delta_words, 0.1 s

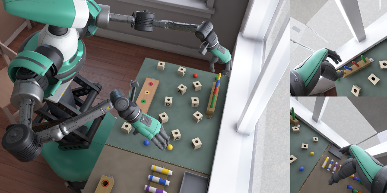R 27 922 557, 0 100 -1, 95 0 -31, 96, tips 15 -12 123, 21 106 124, 4 106 125, -13 107 122, -28 104 102. L 344 963 934, -1 100 0, -95 -1 32, 29, tips 15 -25 124, 24 -69 125, 6 -69 125, -10 -40 66, -21 -39 59. Base. Camera 1157, 1 78 63, 100 -1 0

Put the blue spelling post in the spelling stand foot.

R away 1 L right 12 down 25 near 4 tipright 1 close 1t500500500i500500501m500500500r500500500l500500500 B500500500
